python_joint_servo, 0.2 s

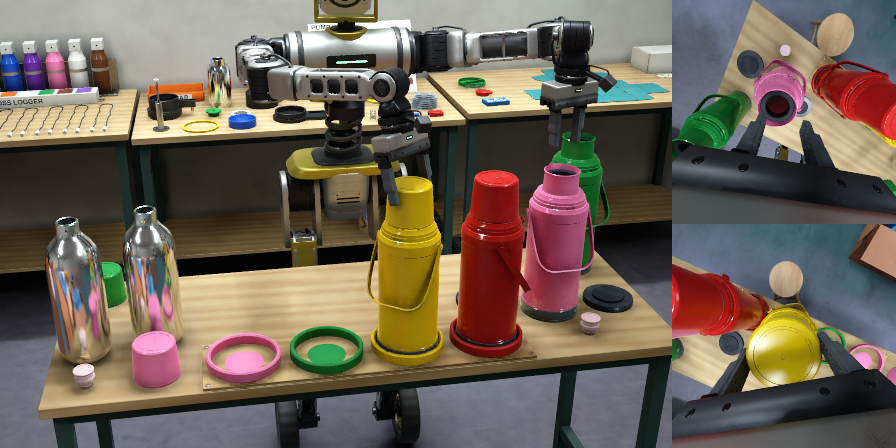R joints 95 2 -86 53 -93 80 15, 588 34 356, 22 17 -96, 59 -81 0, 88. L joints 106 57 -92 78 -84 103 -141, 490 380 410, 0 0 -100, 32 -95 0, 46. Torso joints 466. Base. Camera 2063 -329 973, -90 13 -41, 15 99 -1
right.servo_j([1.653, 0.032, -1.503, 0.923, -1.619, 1.404, 0.265])
right.gripper.move(0.088)
left.servo_j([1.859, 0.999, -1.606, 1.354, -1.462, 1.803, -2.454])
left.gripper.move(0.046)
torso.move(0.466)
base.move(0.000, 0.000, 0.000)

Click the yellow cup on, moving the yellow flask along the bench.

right.servo_j([1.652, 0.031, -1.504, 0.922, -1.620, 1.403, 0.264])
right.gripper.move(0.107)
